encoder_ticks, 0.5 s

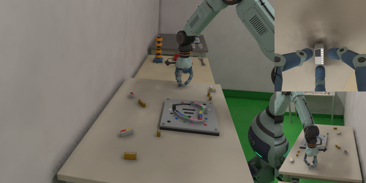R joints 57 31 100 11 44 58, 258 -430 25, 0 0 -100, -53 -85 1, 29, tips 0 -23 146, 20 11 147, -19 11 147. Torso joints 231. Base. Camera 574 731 484, -5 -91 -40, -100 5 0
2694,2405,3183,2175,2549,2703,29,0,-23,146,20,11,147,-19,11,147,231,0,0,2048

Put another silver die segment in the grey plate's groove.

2694,2409,3183,2176,2543,2702,2,0,-16,146,12,7,147,-13,7,147,231,0,0,2048
